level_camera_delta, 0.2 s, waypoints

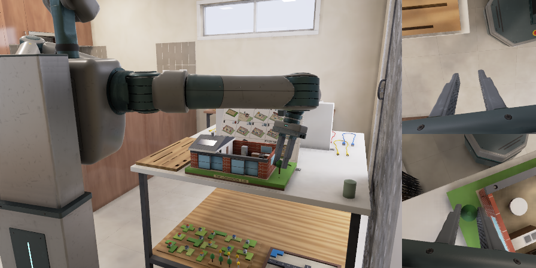R 302 410 1105, -26 95 -17, -55 0 83, 32. L -424 300 1386, 0 100 0, -40 0 -92, 39. Base. Camera 478, 0 25 97, 100 2 0

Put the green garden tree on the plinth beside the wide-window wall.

R500504500500500500490 L500500500 B500500500
